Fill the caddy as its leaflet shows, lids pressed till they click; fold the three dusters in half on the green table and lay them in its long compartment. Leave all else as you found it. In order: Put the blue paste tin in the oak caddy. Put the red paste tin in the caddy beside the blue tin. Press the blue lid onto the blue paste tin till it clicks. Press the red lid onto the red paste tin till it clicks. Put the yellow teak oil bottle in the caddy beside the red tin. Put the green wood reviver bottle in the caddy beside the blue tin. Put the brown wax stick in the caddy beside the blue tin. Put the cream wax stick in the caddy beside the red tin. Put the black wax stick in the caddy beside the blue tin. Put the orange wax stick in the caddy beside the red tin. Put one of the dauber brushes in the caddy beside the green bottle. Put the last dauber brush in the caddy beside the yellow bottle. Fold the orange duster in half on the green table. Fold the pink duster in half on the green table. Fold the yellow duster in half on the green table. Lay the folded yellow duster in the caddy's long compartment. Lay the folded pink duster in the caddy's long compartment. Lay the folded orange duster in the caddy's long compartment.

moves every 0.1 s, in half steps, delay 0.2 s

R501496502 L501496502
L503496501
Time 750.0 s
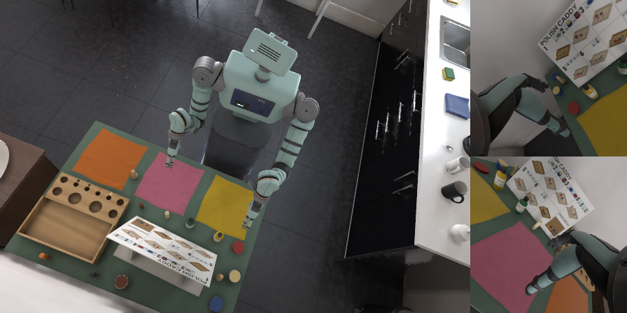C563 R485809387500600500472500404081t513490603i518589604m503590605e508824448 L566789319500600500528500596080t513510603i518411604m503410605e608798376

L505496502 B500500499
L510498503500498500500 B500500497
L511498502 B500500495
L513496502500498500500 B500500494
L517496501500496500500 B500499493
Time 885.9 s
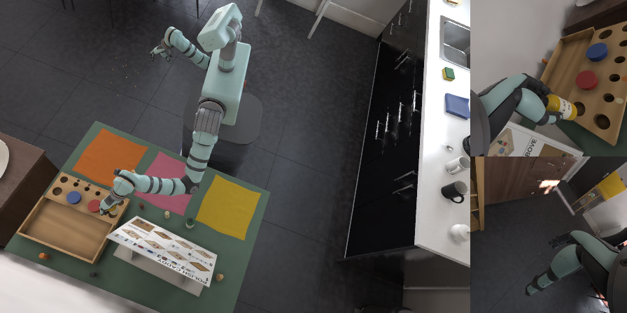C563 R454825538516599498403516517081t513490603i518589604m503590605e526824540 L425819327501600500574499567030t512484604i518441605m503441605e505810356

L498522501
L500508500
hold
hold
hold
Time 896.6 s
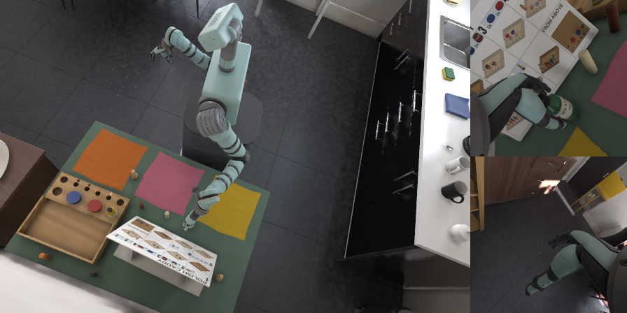C563 R454825539515599497403516517081t513490603i518589604m503590605e526824540 L510838320500600500559500581060t513497604i517424606m503425605e563813396

hold
Lt500499500m500501500
Lt500495500i500504500m500505500
hold
Lt499495500i500504500m500505500
Lt499495500i500504500m500505500
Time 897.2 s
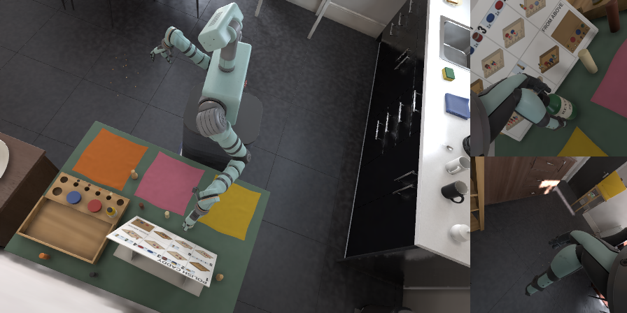C563 R454825539515599497403516517081t513490603i518589604m503590605e527823540 L510838320500600500559500581055t513495605i517426606m503427605e564812396

Li500504500m500505500
Lt500496500i500504500m500505500
Lt500496500i500505500m500505500
Lt500496500i500505500m500505500
Lt500496500i500505500m500505500
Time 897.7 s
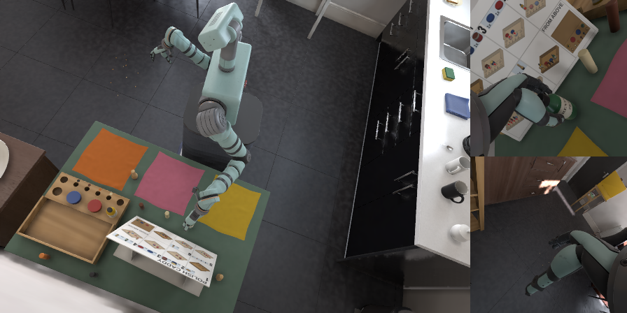C563 R454825539515599497403516517081t513490603i518589604m503590605e527823540 L510838320500600500559500581042t513489605i517432606m503435605e564812396

Lt500496500i500506500m500505500
Lt500496500i500506500m500505500
Lt500501500i500506500m500500499
Lt501494499i500504499m500502499
Lt501485497i500508498m500504498
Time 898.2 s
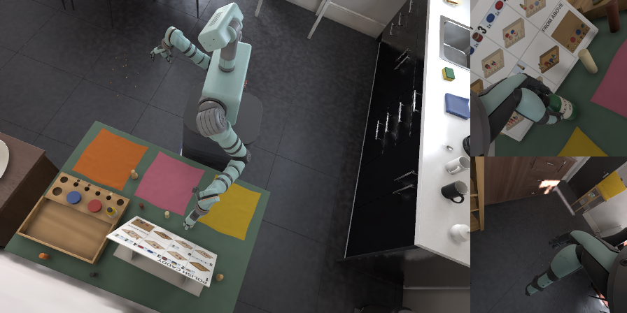C563 R454825539515599497403516517081t513490603i518589604m503590605e527823540 L510838320500600500559500581033t512485605i517439606m503440606e564812396

Lt502476494i500512496m500507498
Lt501480495i500511497
Li499512497m501508498
Lt501481496i499513497
hold
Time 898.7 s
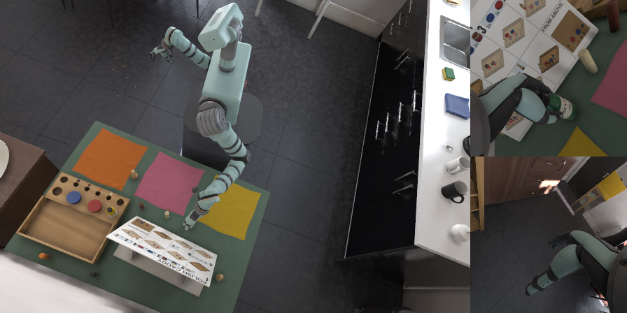C563 R454825539515599497403516517081t513490603i518589604m503590605e527823540 L510838320500600500559500581031t513484604i518440605m503441605e564812396

Lt502480495
Lt502479495
L500490500t502478495i499513497e511494494
L500476500t502478494i499514496e528478482
L501450502m500509497e536468471
L501422502
L491410505
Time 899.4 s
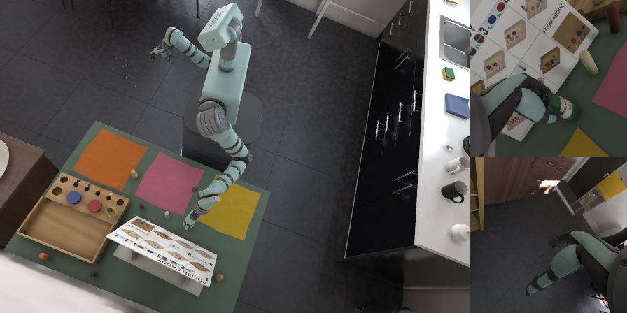C563 R454825539515599497403516517081t513490603i518589604m503590605e526824540 L510836320501600500559500581031t513484604i517440605m504441605e567810394

L474412511501502502500
L451432519500506500500
L429458528500510500500e479494439
L418478532501510502500
L412486534501510502500
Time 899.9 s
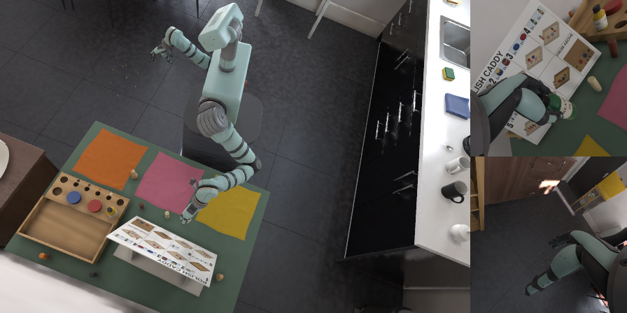C563 R454825539515599497403516517081t513490603i518589604m503590605e526824540 L504815322500600500561500580030t513484604i517440605m503441605e573800379

L412488534500510500500
L414488532500510500500e438512441
L413488530501510502500e426512445
L412490528501510502500e425506447
L412490528498510501500e420504451
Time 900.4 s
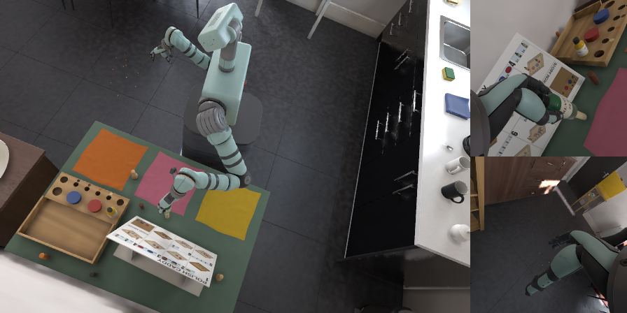C563 R454825538515599497403516517081t513490603i518589604m503590605e526824540 L480812331500600500568500573030t513484604i517440605m503441605e560802363

L412490528498510501500t500478494e416502457
L410490527501510502500e412500465
L411490524501510502500e413498473
L413492523501510502500e413498479
L412492526501510502500e413498485
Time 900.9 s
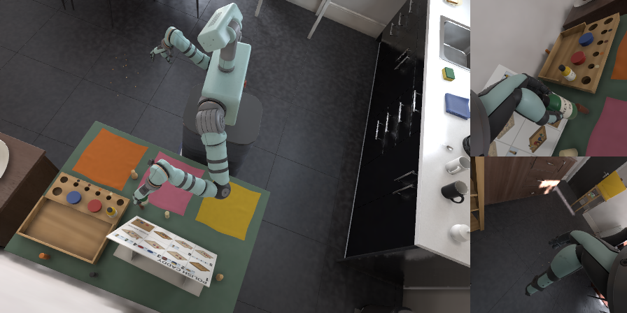C563 R454825538515599498403516517081t513490603i518589604m503590605e526824540 L455810338500600499574500567030t513484604i517440605m503441605e536803349

L411492524501510502500e413496494
L412492521501510502500e415494499
L412494521501510502500e417494505
L412496520501510502500
L411498518501510502500
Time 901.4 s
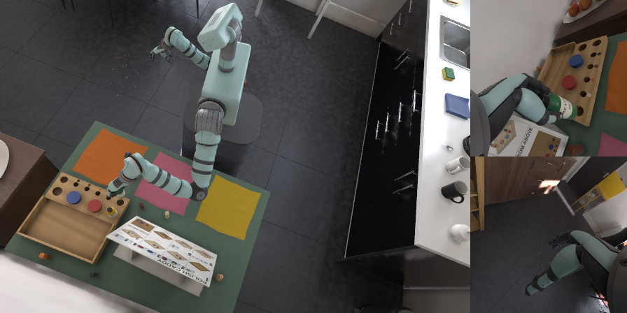C563 R454825538515599498403516517081t513490603i518589604m503590605e526824540 L432809344500600500579500561030t512484604i517440605m503441605e512801346

L412500513501510502500
L411502511501510502500
L411506511501510502500
L410506509499510503500
L410508508499510503500
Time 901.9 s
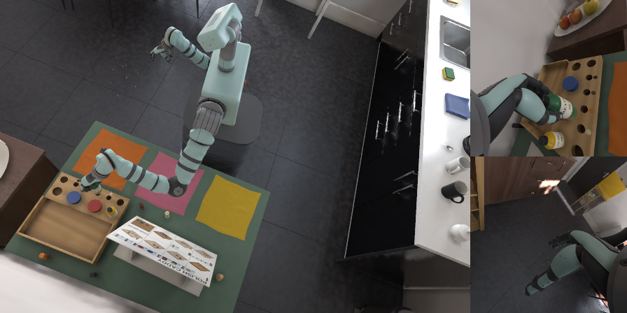C563 R454825538515599498403516517081t513490603i518589604m503590605e526824539 L406810348501600500585499553030t512484604i517440605m503441605e490797349

L410508508501510502500
L409510506501510502500
L413514504499510504500
L415522506499510504500
L428534506501508502500
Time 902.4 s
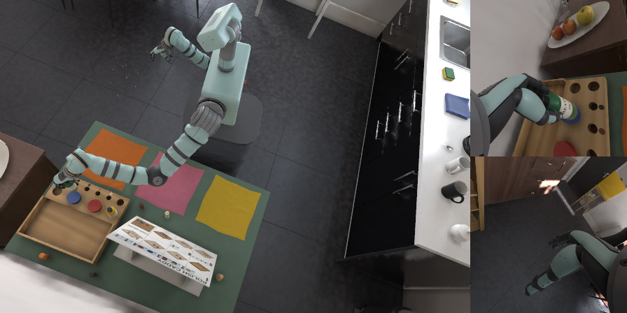C563 R454825538515599498403516517081t513490603i518589604m503590605e526824539 L378814349502600500589498545030t512484604i517440605m503441605e469789357

L446544504
L466542501
L482528502
L493516504
hold
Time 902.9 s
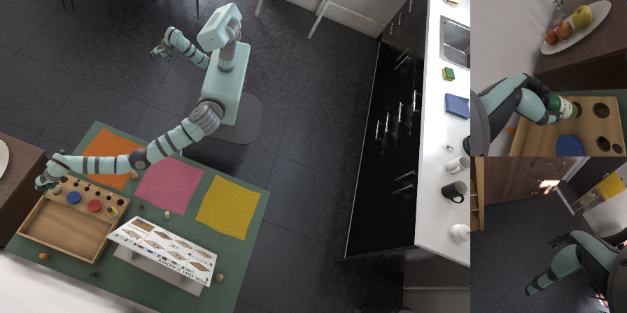C563 R454825538516599498403516517081t513490603i518589604m503590605e526824539 L360824349502600500591498541030t512484604i517440605m503441605e454779369

hold
L503496501
hold
hold
L503496503
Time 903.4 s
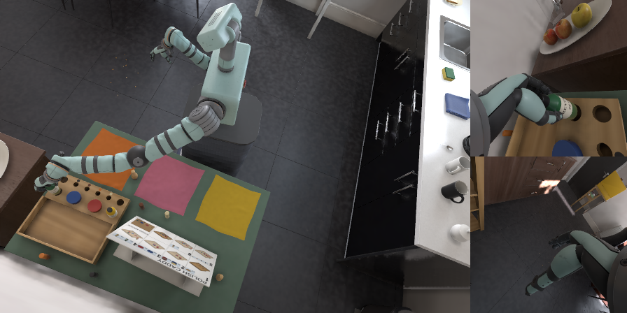C563 R454825538515599497403516517081t513490603i518589604m503590605e527824539 L359826349501600500591499541030t512484604i517440605m503441605e452778371

L503498503498500501500
L503502503
L504504505
L506506504
L505506502
L503506501
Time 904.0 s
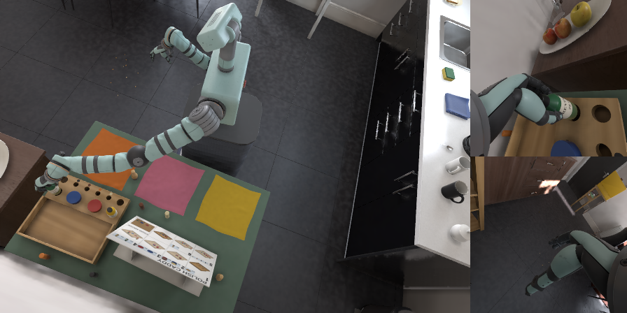C563 R454825538515599497403516517081t513490603i518589604m503590605e526824539 L358828349501600499591500541030t512484604i517440605m503441605e452779371

L503506501
L503506503
L503504503
L504504501
L504504501
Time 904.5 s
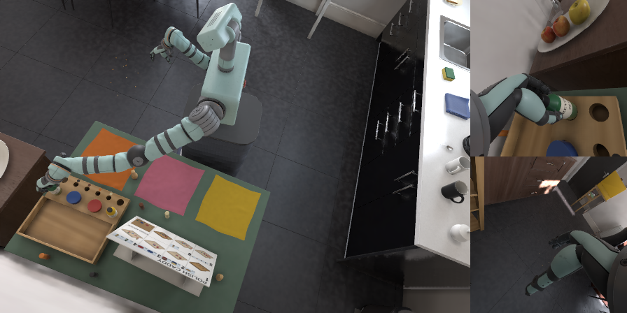C563 R454825538515599497403516517081t513490603i518589604m503590605e526824539 L359831349501600499591499540030t512484604i517440605m503441605e452779372

L503506501
L503506501
L503504503
L505502502
L504500501
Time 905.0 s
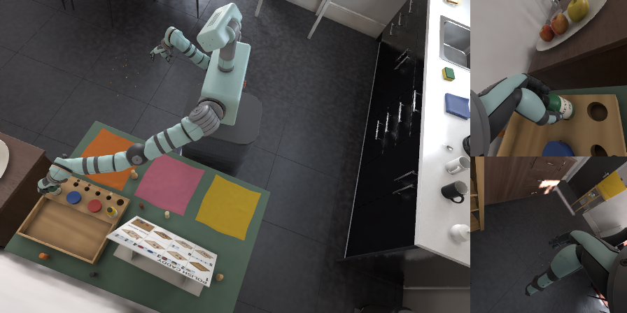C563 R454825538515599497403516517081t513490603i518589604m503590605e526824539 L358834349501600499591500540030t512484604i517440605m503441605e451779373

hold
hold
Lt501479495i500513497
Lt500490498i500506499m500504499
Lt500501500i499500500m500500501
Li500499500m500499500
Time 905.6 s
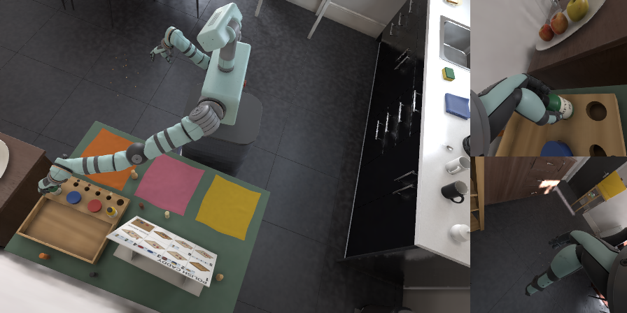C563 R454825539515599497403516517081t513490603i518589604m503590605e526824539 L358834349501600499591500541030t512484604i518440605m503441605e451779374

Lt500501500i500498500m500498500
Lt500501500i500498500m500498500
Lt500503500i500497500m500497500
Lt500508500i500492500m500491500
Lt500508500i500491500m500489500
hold
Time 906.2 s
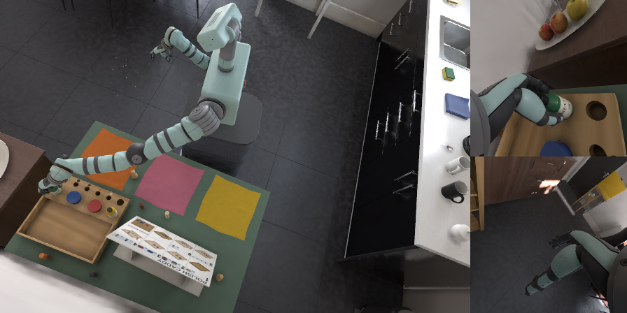C563 R454825538515599497403516517081t513490603i518589604m503590605e526824539 L359835349501600499591499541038t512488604i517436605m503437606e451779374

hold
Lt501500500
Lm501500500
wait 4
L505496502
L508496504
hold
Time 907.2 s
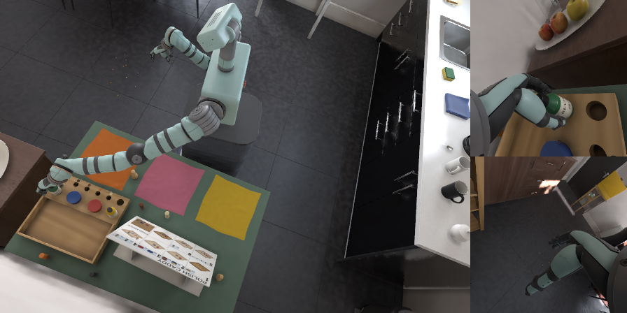C563 R454825538515599497403516517081t513490603i518589604m503590605e526824539 L359835349501600499591500541053t513494604i517428605m504427606e451779374

hold
hold
L503482501t500497500i500502500m500503500
L504464501t500495500i500504500m500505500
L507438502t500495500i500504500m500505500
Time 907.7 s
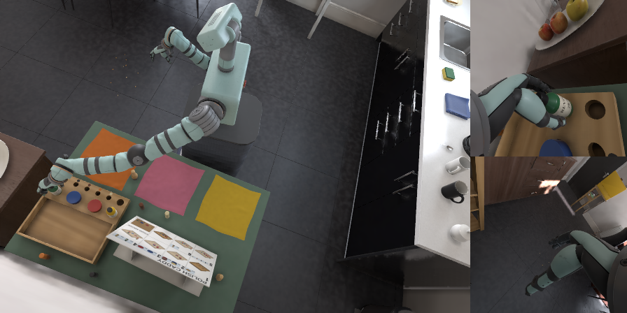C563 R454825538515599497403516517081t513490603i518589604m503590605e526824539 L359835349501600499591500541053t513494604i517428605m504427606e452780373

L511418502t500499500i500501500m500501500
L536424500500496500500t500493499i500504499m500502499
L563442500500492500500t500499500i500502500
L582464499500492500500t500493500i500505500m500504500
L591482501502490499500t500502500i501500500m500501500
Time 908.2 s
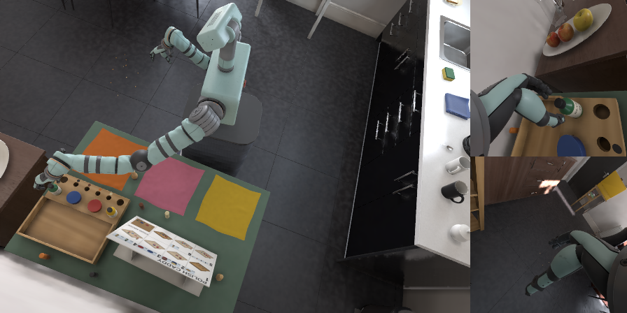C563 R454825539516599497403516517081t513490603i518589604m503590605e526824539 L362819349501600499591500542044t513489604i517432605m504432605e457782366

L595492499502490499500
L594494497502490499500i500498500m500499500
L594496496502488499500e571528467
L595498493501488497500e573522471
L594500489501488497500
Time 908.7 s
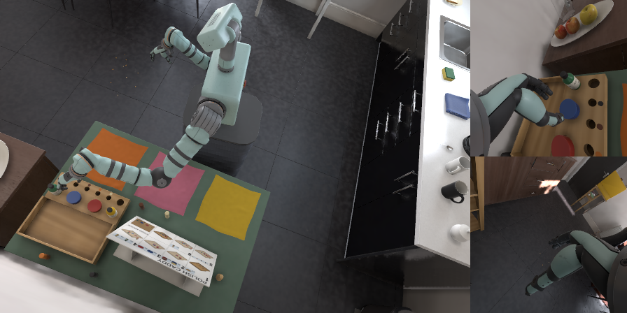C563 R454825538515599497403516517081t513490603i518589604m503590605e526824539 L386814349499600499587501550041t513488604i518434605m504434605e477795355

L593502487501486497500
L594504485501484497500
L593506483501484497500
L591506482501486497500
L593506481499486498500
